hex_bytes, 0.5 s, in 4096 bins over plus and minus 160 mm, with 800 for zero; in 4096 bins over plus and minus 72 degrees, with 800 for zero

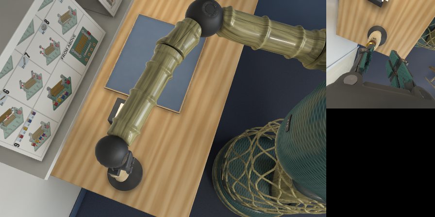R -138 1006 145, -1 100 0, 97 1 -23, 43. Base. Camera 1369, 0 95 32, 100 0 0

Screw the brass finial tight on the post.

76BC3377F8008008009DD800800800
